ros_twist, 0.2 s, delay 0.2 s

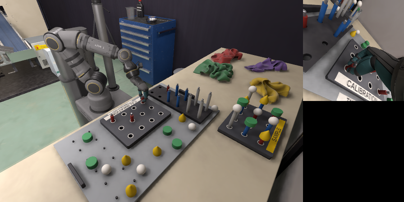R 329 102 53, 0 0 -100, 100 -9 0, 7, tips 12 28 105, 20 46 106, 5 49 106. Base. Camera 799 -297 514, -57 55 -61, 70 71 -1

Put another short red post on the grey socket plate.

twist: {linear: {x: 0.000, y: 0.000, z: 0.000}, angular: {x: 0.00, y: 0.00, z: 0.00}}
gripper: {position: 0.006}
thumb: {thumb_x: -0.003, thumb_y: -0.025, thumb_z: 0.006}
index: {index_x: 0.004, index_y: 0.019, index_z: 0.006}
middle: {middle_x: -0.002, middle_y: 0.010, middle_z: 0.006}
cmd_vel: {linear: {x: 0.000, y: 0.000}, angular: {z: 0.00}}
